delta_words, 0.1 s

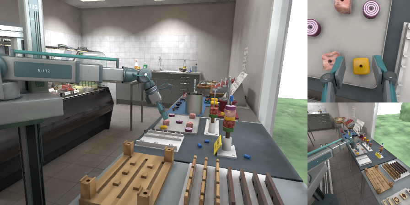R 66 274 1021, 50 86 -2, -4 0 -100, 44. Base. Camera 1167, 1 20 98, 100 -3 0

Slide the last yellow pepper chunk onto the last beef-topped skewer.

R left 8 down 3 near 2 ccw 1 B500500500
